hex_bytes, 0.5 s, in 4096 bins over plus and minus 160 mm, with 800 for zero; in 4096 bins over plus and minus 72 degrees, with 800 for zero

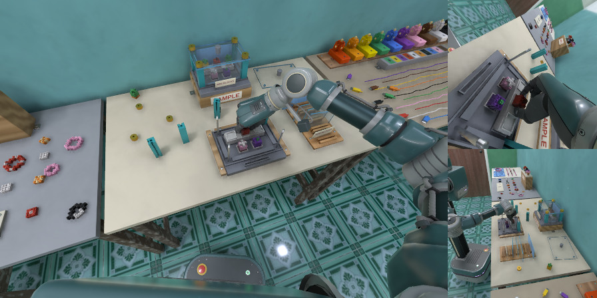R 71 485 394, -10 95 28, -95 -1 -30, 16, tips 15 26 124, 15 69 126, 7 45 62, -10 43 56, -22 41 51. Base. Head 3 57. Camera 544, 0 84 55, 100 0 0

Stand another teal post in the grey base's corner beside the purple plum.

77C87B6228028147F0C857FE7C780080082F8008007F186E8027EF8487FE7EC847800800800800800
